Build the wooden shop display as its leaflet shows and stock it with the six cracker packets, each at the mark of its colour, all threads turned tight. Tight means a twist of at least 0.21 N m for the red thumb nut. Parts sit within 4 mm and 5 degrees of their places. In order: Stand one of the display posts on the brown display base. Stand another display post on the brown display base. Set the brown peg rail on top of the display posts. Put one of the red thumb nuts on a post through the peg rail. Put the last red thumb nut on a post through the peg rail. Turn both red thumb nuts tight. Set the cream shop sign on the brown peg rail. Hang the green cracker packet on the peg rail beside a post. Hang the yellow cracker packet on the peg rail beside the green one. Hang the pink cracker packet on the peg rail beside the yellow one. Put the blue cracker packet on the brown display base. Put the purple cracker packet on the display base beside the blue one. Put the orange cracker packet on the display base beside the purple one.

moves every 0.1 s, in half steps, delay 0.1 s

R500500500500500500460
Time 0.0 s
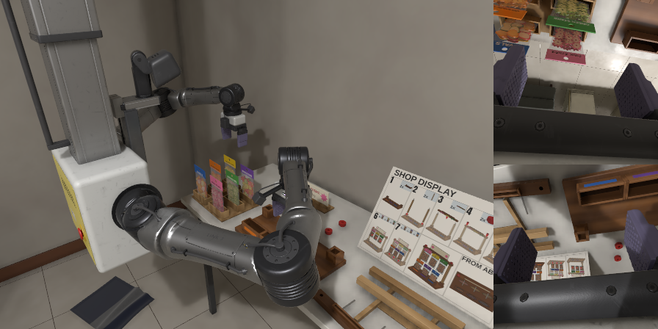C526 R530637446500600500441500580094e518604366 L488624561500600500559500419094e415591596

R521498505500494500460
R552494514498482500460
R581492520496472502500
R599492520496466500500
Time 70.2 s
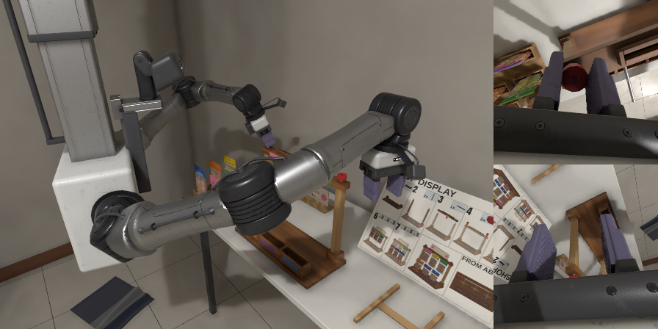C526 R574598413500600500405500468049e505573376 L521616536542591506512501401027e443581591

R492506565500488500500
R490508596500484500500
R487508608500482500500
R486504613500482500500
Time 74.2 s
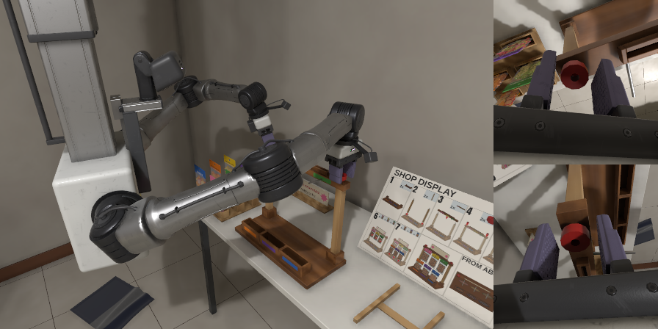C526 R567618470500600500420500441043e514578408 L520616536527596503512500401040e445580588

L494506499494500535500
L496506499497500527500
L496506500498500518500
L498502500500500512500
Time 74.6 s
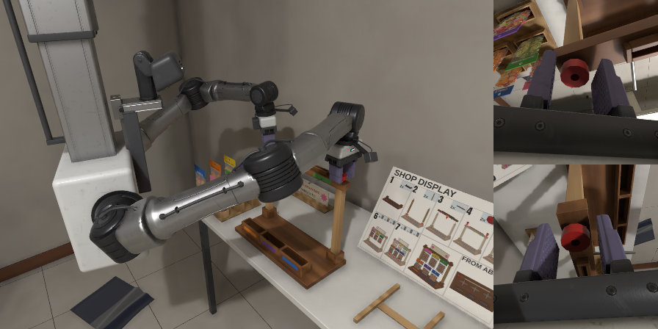C526 R567618470500600500420500441043e514578408 L519617536505600500512500401040e451581584

L498502500499500508500
hold
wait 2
R500500500500500500493 L500500502500500500495
hold
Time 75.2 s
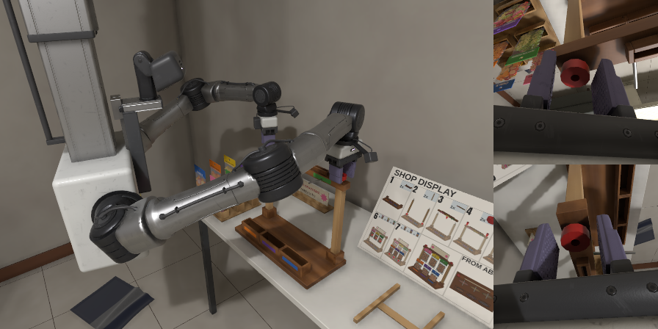C526 R567618470500600500420500441043e514578408 L519618536501600500512500401040e452581583

L500500500
hold
hold
hold
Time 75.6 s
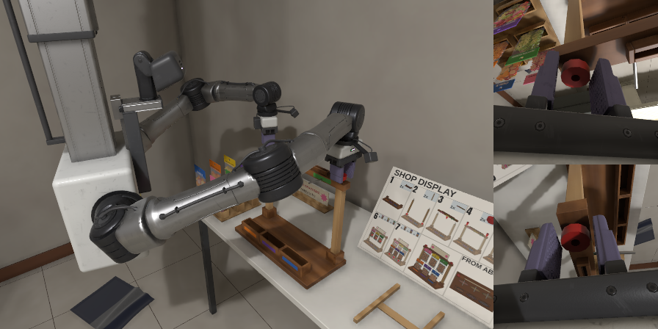C526 R567618470500600500420500441036e514578408 L519618536501600500512500401035e452581583

R500500500500476500500 L500500500500490500500
R500500500500434500500 L500500500500472500500e498488496
R500500500500402500500 L500500500500458500500
R500502500500390500500 L500498500500452500500
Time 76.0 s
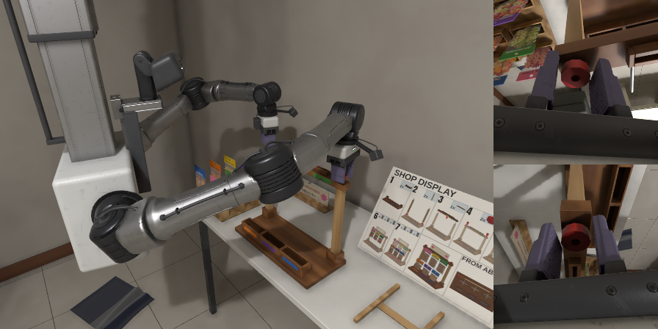C526 R567617470500600500448500415036e515580407 L519618536501600500528500404035e452580583

R500502500500388500500 L500500500500452500500
R500500500500388500500e502506498 L500500500500452500500
R500500498500388500500 L500500500500452500500
R500500500500388500500 L500500500498452500500
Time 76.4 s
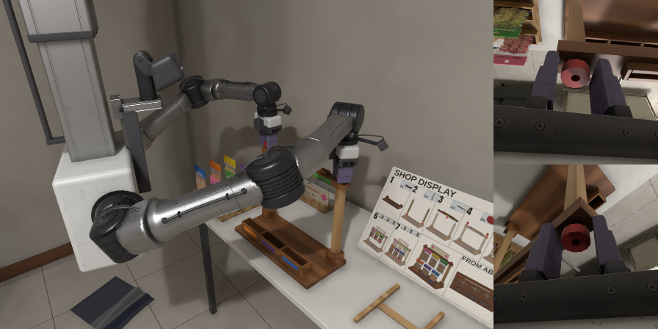C526 R567618470500600500514500401036e516582407 L519618536500600500555500417035e451579582

R500502500500388500500 L500500502498452500500e496488497
R502500500500388500500 L500500502500452500500
R500500500500388500500 L500498500500454500500
R500500500500388500500 L500500500500454500500
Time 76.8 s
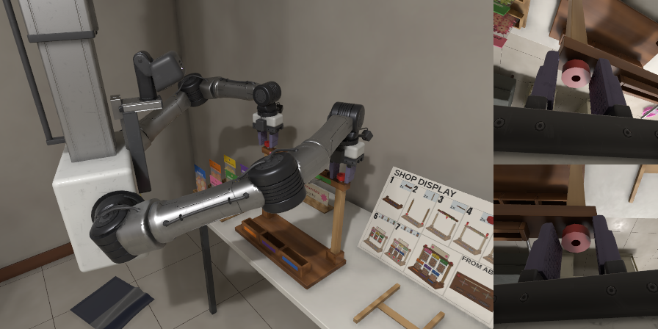C526 R568618470500600500580500441036e516584407 L519618536500600500580500440035e451577582

R500500500500386500500 L500498500500452500500
R500500500500388500500 L500500500500452500500
R500500500500388500500e500502498 L500500500500452500500
R500500500500388500500 L500500500500452500500
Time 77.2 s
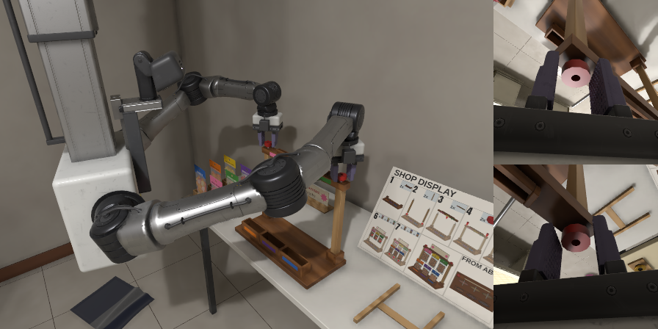C526 R567618470500600500597500526036e517586407 L519618536500600500597500474035e450575581

R500498500500388500500 L500500500500452500500e495484495
R500502500500388500500 L500500500500454500500
R500500500500388500500 L500500500500454500500
R500500500500388500500 L500500500498452500500
